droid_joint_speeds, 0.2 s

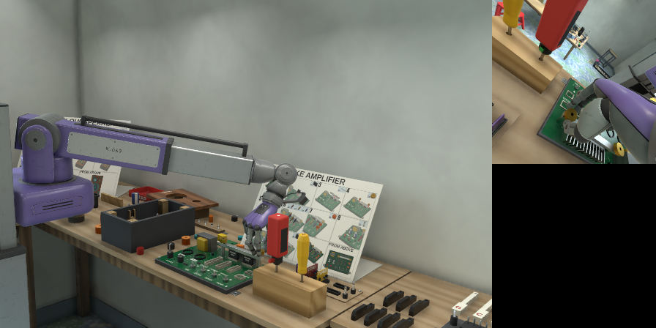R joints 43 81 221 -25 -108 136, 443 -488 77, 0 0 -100, -100 2 0, 21, tips 15 28 122, 25 64 123, 7 65 123, -8 29 64, -18 31 56. Torso joints 690. Base. Camera -685 -1486 646, 71 67 -21, 69 -72 3

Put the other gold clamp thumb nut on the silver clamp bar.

[-0.10, -0.03, -0.113, -0.42, 0.55, -1.00, 0.73, 0.002, -0.016, 0.001, 0.001, 0.013, 0.000, 0.000, 0.014, 0.000, 0.000, 0.000, 0.000, 0.005, 0.000, 0.002, 0.000, 0.000, 0.000, 0.00]
